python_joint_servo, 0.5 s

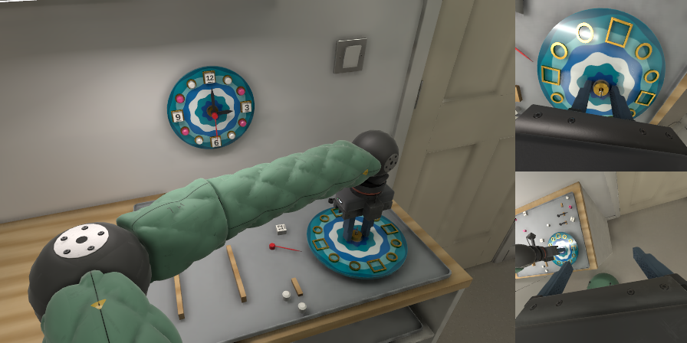R joints 6 102 16 121 105 -81 46, 596 -506 351, 36 10 -93, -17 -97 -17, 110. L joints 90 10 -94 94 -91 86 -106, 706 -195 44, 0 0 -100, -18 -98 0, 35. Torso joints 609. Camera 329 244 583, 73 -38 -57, -47 -88 -2
right.servo_j([0.112, 1.789, 0.285, 2.113, 1.836, -1.417, 0.803])
right.gripper.move(0.110)
left.servo_j([1.564, 0.179, -1.636, 1.647, -1.594, 1.500, -1.856])
left.gripper.move(0.035)
torso.move(0.609)

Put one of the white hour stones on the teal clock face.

right.servo_j([0.111, 1.790, 0.286, 2.113, 1.836, -1.416, 0.803])
left.servo_j([1.576, 0.172, -1.620, 1.518, -1.573, 1.518, -1.979])
left.gripper.move(0.026)
